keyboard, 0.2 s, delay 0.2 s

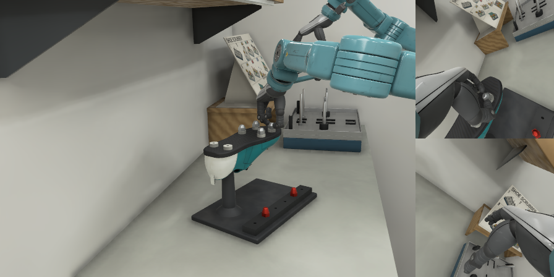R 335 117 1321, 0 100 0, -88 0 48, 96, tips 15 -12 123, 21 106 124, 4 106 125. L 155 271 1003, 0 100 -1, 45 -1 -89, 11, tips 17 -28 107, 18 -65 107, 7 -43 66. Base. Camera 470, -1 28 96, 100 5 0

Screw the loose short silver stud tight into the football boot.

L> d1 s1 q23 z4 middle 0 0 1
